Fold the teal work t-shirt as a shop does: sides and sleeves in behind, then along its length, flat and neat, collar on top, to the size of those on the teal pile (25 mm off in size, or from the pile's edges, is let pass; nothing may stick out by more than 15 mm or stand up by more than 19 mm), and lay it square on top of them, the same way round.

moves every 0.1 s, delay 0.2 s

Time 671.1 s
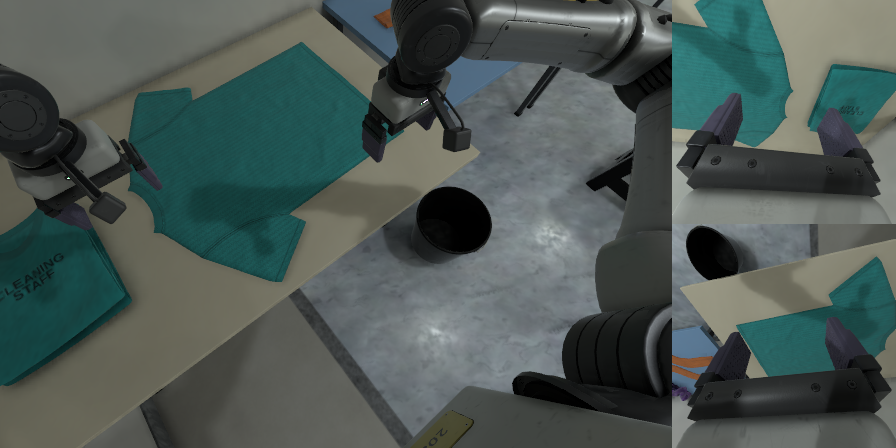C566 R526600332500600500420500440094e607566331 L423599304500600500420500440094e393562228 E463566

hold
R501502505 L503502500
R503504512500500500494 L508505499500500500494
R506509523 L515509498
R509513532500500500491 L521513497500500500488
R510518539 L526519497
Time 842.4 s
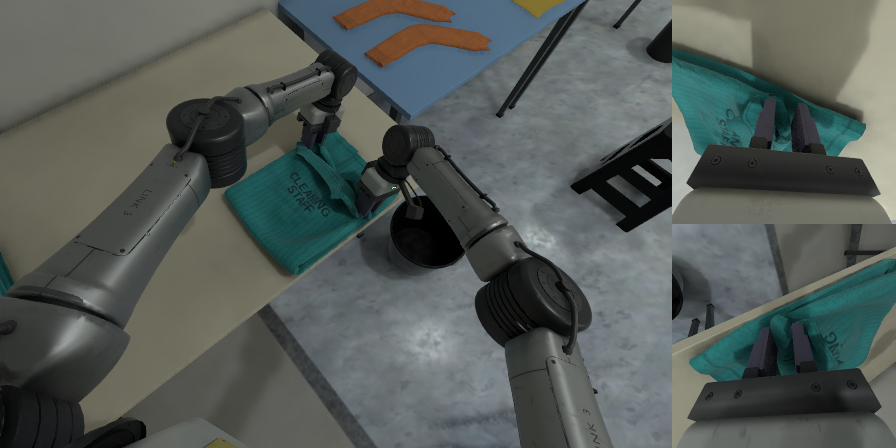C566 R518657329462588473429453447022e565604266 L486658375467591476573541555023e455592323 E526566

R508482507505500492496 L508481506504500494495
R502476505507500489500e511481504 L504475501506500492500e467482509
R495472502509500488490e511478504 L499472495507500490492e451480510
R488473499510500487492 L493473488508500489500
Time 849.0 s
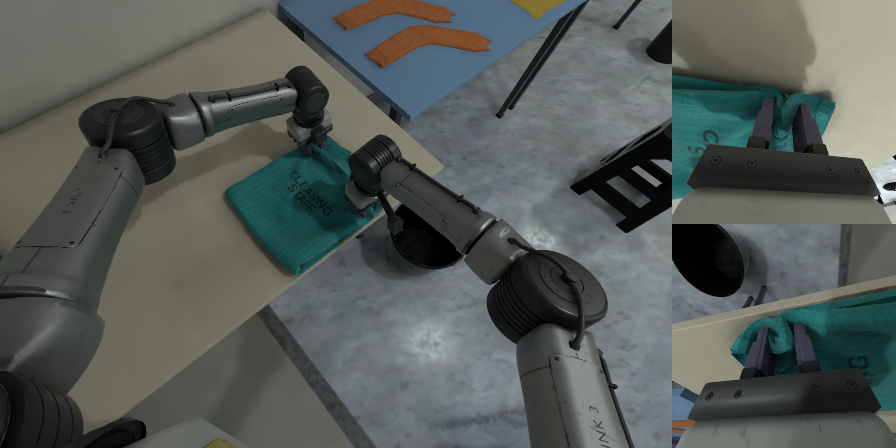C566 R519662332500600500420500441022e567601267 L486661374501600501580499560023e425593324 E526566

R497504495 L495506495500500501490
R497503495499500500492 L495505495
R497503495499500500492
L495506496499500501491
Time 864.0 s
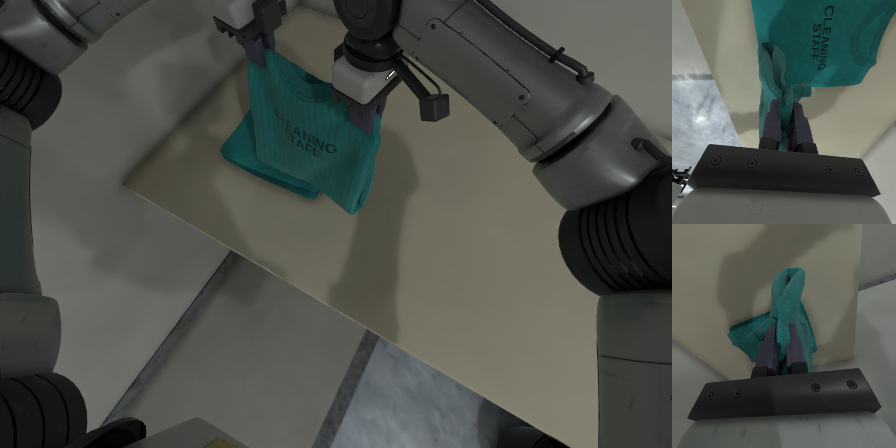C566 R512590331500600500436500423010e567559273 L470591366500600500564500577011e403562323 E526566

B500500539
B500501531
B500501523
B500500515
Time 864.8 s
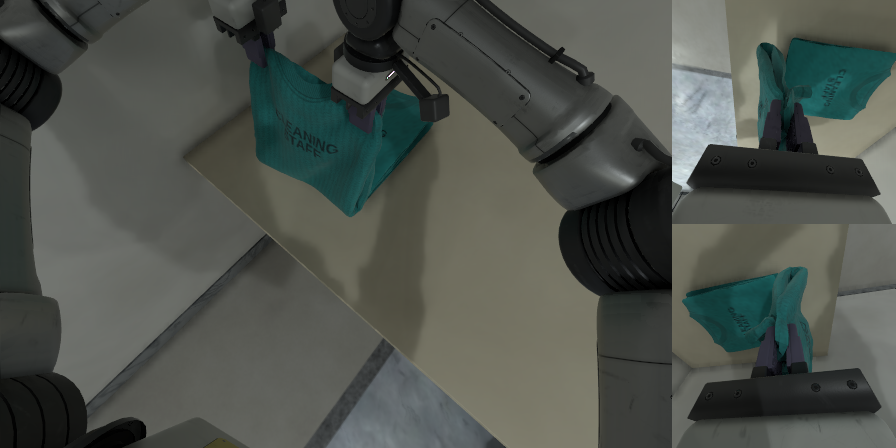C566 R512590331500600500436500423010e567560273 L470591366500600500564500577011e403562323 E526566

hold
hold
hold
hold
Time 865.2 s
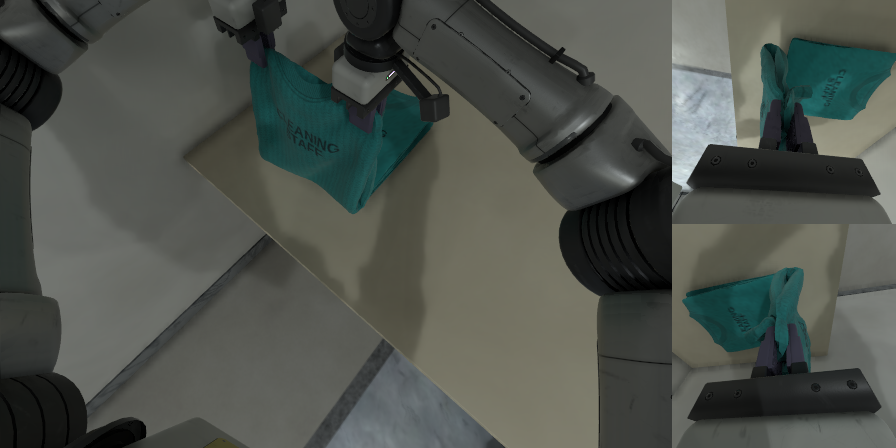C566 R512590331500600500436500423010e567560273 L470591366500600500564500577011e403562323 E526566

hold
hold
hold
hold
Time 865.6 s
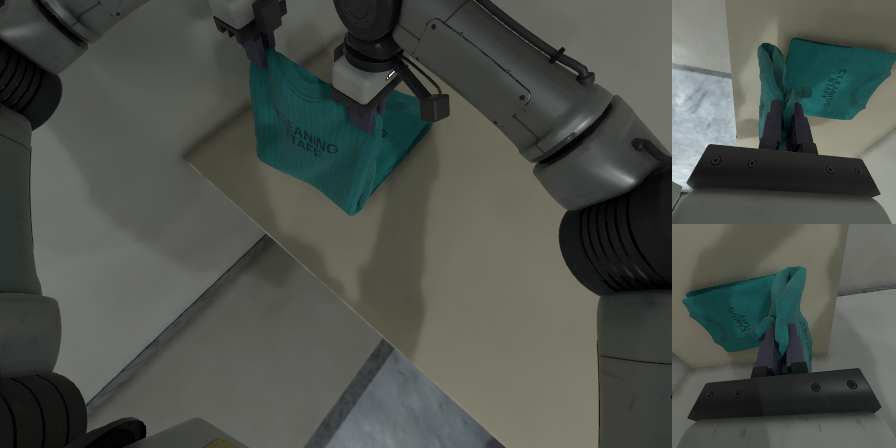C566 R512590331500600500436500423010e567560273 L470591366500600500564500577011e403562323 E526566

hold
hold
hold
hold
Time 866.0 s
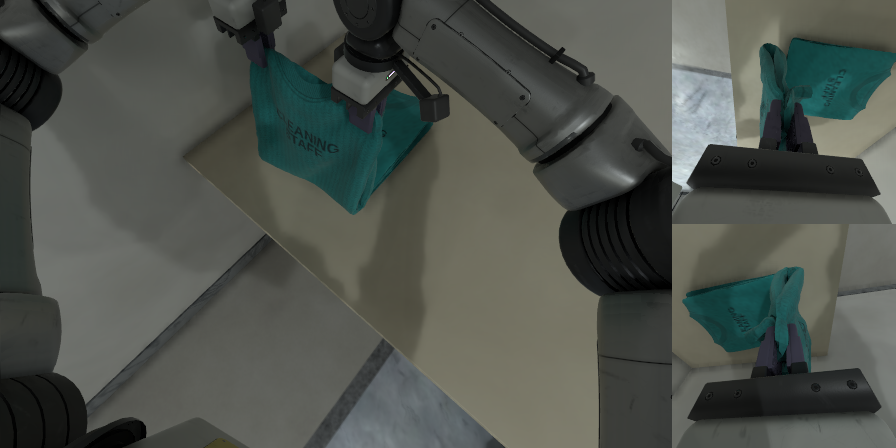C566 R512590331500600500436500423010e567560273 L470591366500600500564500577011e403562323 E526566

hold
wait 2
R497500503 L497500502
R495501505500499500500 L494500504500499500500
R492502507500498500500 L491501506500498500500
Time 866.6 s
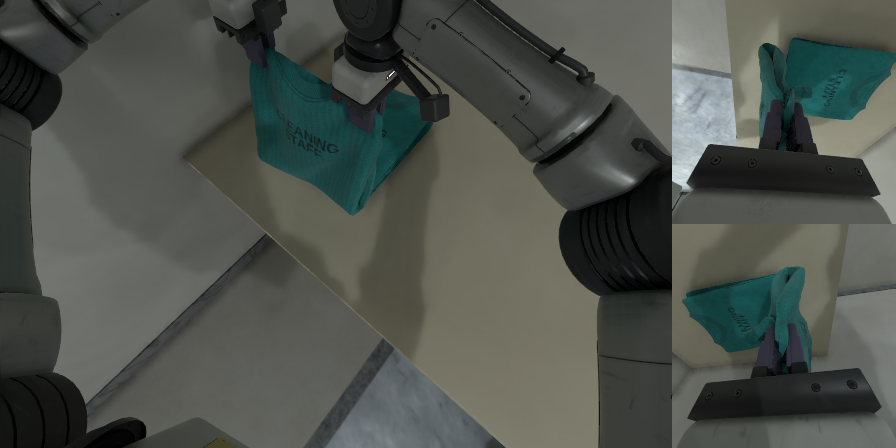C566 R512590331500600500436500423010e567560273 L470591366500600500564500577011e403562323 E526566

R493504508501498499500 L491503507500498499500
R496509507502498498500 L495509506502498498500
R500514505504499497500 L499514504504499497500
R503515504505500496500 L503516504506500496500
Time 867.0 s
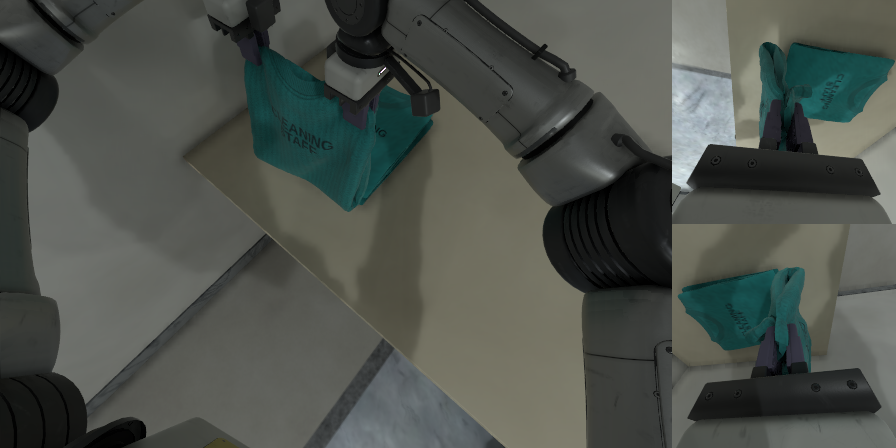C566 R510591334500600500437500422010e563560274 L467591368500600500563500578011e402563322 E526566

R505513506506500496500 L505514506506500496500
R507510510505500496500 L507510510505500496500
R509508513505500496500 L509507512505500496500
R511507515505500496500 L511506515505499496500
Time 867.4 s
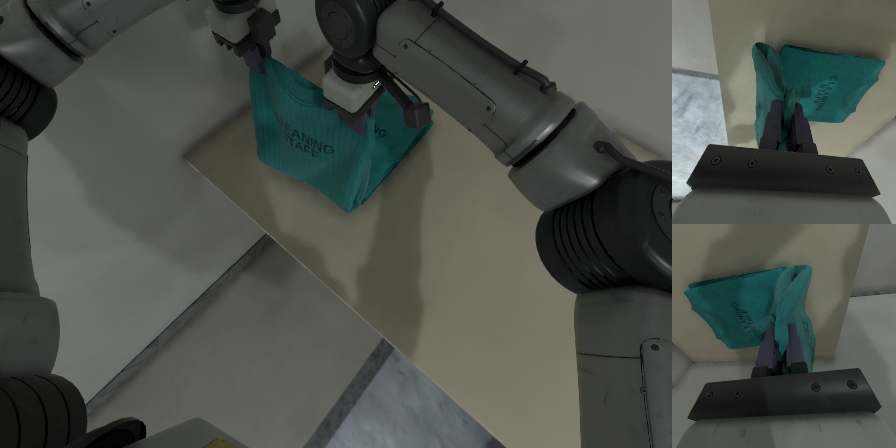C566 R510597336505600507438508422010e563562274 L468597370505600507562491578011e399566321 E526566

R512506515505500496500 L512506515505499496500
R512506516505499496500 L512506516505500496500
R512506515505499496500 L511507516505500496500
R511508514506500497500 L511508515505500496500
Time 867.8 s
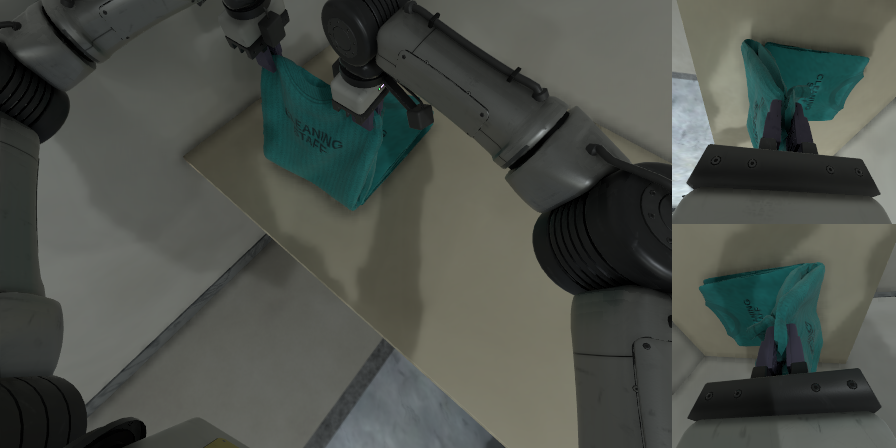C566 R515600342511599513438517423010e563563274 L472600376511599513561483577011e402568322 E526566

R510509513506501497500 L510509513505500496500
R509510512505500498500 L509510512505500496500
R508510512505500498500 L508510512504500497500
R509511512506500498500 L509511512504500497500e506502502
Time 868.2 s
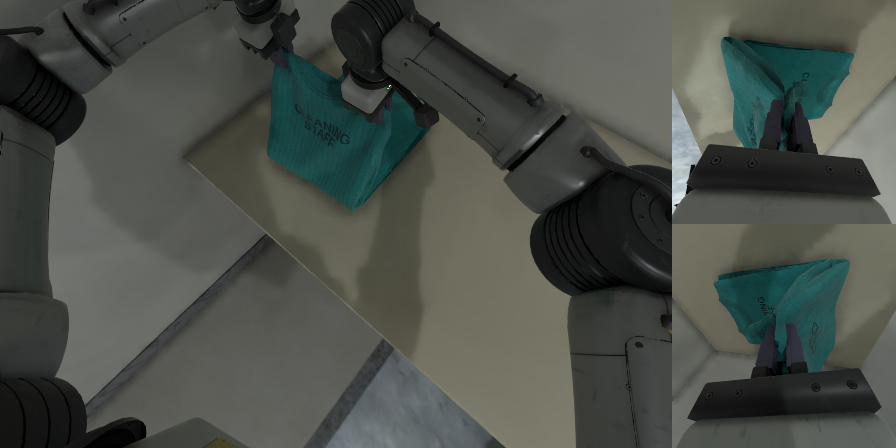C566 R519604348515597521439526425009e563564274 L477604382516597520560474576010e405570323 E526566

R509511512506500498500e502504500 L509511512504500497500
R509512511505500499500e502504500 L508512511504500497500
R508512511505500499500e501505501 L508512511505500497500
R508515511505500499500e501506500 L508515510504500496500
